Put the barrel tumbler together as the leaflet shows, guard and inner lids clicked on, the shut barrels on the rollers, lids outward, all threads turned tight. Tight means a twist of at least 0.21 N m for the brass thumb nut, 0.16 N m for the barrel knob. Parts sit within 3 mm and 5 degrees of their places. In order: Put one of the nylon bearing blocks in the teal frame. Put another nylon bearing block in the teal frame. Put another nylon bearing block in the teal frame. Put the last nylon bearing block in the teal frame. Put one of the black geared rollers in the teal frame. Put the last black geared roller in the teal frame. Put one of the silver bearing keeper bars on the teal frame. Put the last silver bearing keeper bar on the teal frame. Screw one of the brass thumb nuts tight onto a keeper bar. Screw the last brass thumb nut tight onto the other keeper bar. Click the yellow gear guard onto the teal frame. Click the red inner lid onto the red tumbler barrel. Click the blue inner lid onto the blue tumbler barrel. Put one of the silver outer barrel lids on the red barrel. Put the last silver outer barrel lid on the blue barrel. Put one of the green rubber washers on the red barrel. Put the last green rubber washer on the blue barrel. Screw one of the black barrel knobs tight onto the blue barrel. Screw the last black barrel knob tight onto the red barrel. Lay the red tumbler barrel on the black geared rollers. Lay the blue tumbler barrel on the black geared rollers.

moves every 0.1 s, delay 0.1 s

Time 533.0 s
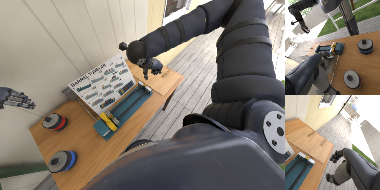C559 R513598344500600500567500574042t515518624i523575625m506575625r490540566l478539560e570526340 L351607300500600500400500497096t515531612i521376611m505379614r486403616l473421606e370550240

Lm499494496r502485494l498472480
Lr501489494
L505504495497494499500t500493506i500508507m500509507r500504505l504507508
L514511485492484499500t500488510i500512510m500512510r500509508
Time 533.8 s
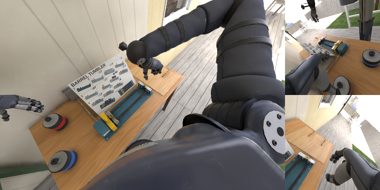C559 R513598344500600500567500574042t515518624i523575625m506575625r490540566l478539560e570526340 L357615292508598482408500461096t515523617i521385619m504383620r488383616l472389598e367552230

L498521492487471491500t500497502i500501500m500501500
L497521492489471490500t500499500i500505502m500503501
L495522490490471489500t500505497i500500501m500501501
L494521490491471487500t500500499i500498499m500501500
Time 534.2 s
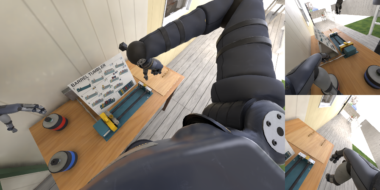C559 R513599344500600499567500574042t515518624i523575625m506575625r490540566l478539560e570526340 L357624287533590472434501425096t515519619i521389621m504387621r488387618l472390598e367557225

L493521491493471486500t500489504i500503501m500503501e502521486
L493522492494471486500t500498501i501500500m500499500e503524482
L493523491495471486500t500499500i500503501m500501500e504525479
L492523491496471485500t500504498i500498499m500498499e506524479
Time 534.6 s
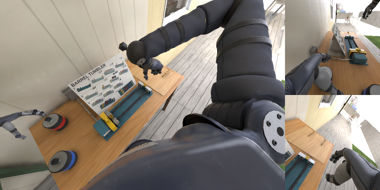C559 R513598344500600500567500574042t515518624i523575625m506575625r490540566l478539560e570526340 L355633284561577484473501404096t515516620i521389621m504388622r488387618l472390598e368566220

L492523491499471485500t500501500m500499500e507524477
L492523491501471485500e508524475
L491523492502471485500i500499500e510524475
L491523494504472485500e514527477
